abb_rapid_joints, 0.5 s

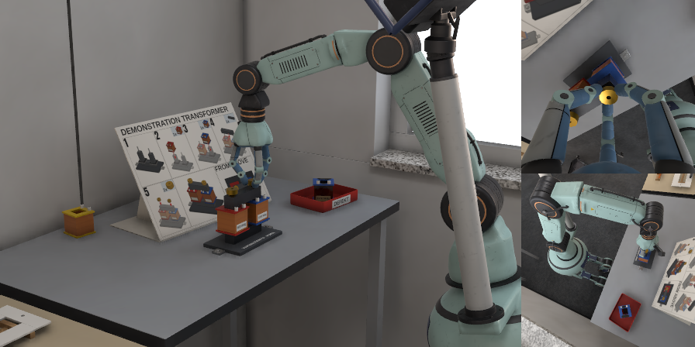R joints -5 12 86 -1 70 168, 494 40 145, 0 0 -100, -96 -30 0, 22, tips 0 -18 147, 17 10 146, -16 9 147. Torso joints 110. Base. Camera -474 1721 717, 47 -84 -28, -87 -49 -1
MoveAbsJ [-5.0,12.3,85.6,-1.4,69.6,168.2], vmax, fine, tool0;
g_MoveTo 21.5;
Set_thumb [0.0,-18.5,147.0];
Set_index [16.8,9.6,145.9];
Set_middle [-16.4,8.5,146.5];
Set_torso [110.2];
Set_base [0.0,0.0,0.0];

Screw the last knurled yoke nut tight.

MoveAbsJ [-5.0,12.5,85.3,-1.5,70.0,150.7], vmax, fine, tool0;
g_MoveTo 28.9;
Set_thumb [0.0,-23.3,147.3];
Set_index [21.0,12.0,146.3];
Set_middle [-20.1,10.5,146.9];
Set_base [-0.1,0.0,0.0];
